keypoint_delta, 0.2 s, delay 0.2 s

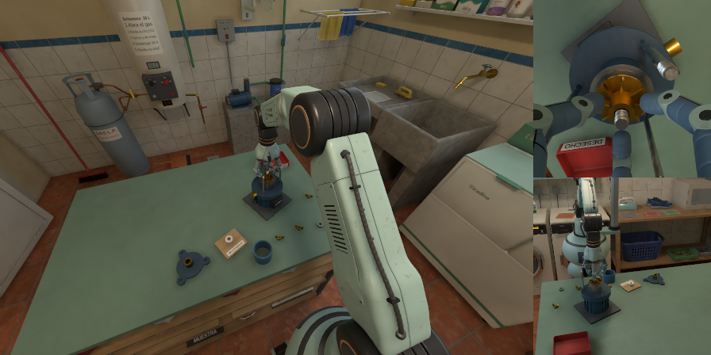R 2 564 590, 0 100 0, -93 0 36, 37, tips 0 -26 147, 23 13 146, -23 13 147. Base. Camera 1573, 0 71 70, 100 0 0

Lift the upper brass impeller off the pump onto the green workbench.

R500506500496500501504500498t500503500i498499500m503498500
